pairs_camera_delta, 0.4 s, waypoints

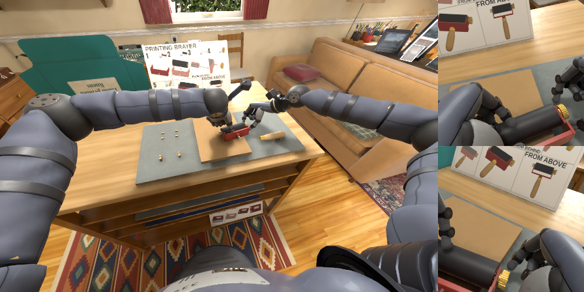R 123 -96 640, -42 72 55, -41 -70 59, 19, tips 15 23 124, 15 71 125, 7 43 73, -10 40 65, -21 39 58. L 42 -78 581, 43 54 72, 40 61 -69, 12, tips 15 -28 124, 15 -66 126, 6 -44 75, -10 -40 66, -22 -40 60. Head -8 49. Camera 464, 0 -67 -75

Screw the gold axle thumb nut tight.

R: position x=+1 y=+1 z=+0 rotation rx=+10.0 ry=-7.2 rz=+6.4 thumb thumb_x=-1 thumb_y=+0 thumb_z=+0 index index_x=+0 index_y=+0 index_z=+0 middle middle_x=+0 middle_y=+0 middle_z=+0 ring ring_x=+0 ring_y=+0 ring_z=+1 little little_x=+0 little_y=+0 little_z=+1 | L: position x=+0 y=+2 z=+3 rotation rx=-0.3 ry=-0.1 rz=+0.1 grip=+1 thumb thumb_x=+0 thumb_y=+0 thumb_z=+0 index index_x=+0 index_y=-2 index_z=+0 middle middle_x=+0 middle_y=+0 middle_z=+0 ring ring_x=+0 ring_y=+0 ring_z=+0 little little_x=+0 little_y=+0 little_z=+0
